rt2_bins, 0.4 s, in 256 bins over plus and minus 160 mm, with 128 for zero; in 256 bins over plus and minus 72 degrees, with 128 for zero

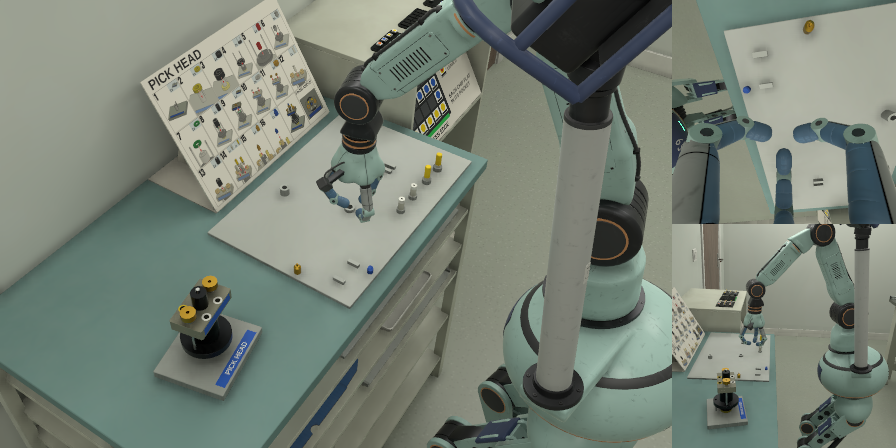R 362 146 111, 0 1 -100, 89 -46 0, 26, tips 0 -23 132, 17 10 133, -17 10 133. Base. Camera -285 889 1041, 49 -52 -70, -72 -69 1

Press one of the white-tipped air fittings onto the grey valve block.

0 127 62 106 128 128 156 238 128 135 126 120 123 124 136 123 124 128 128 128
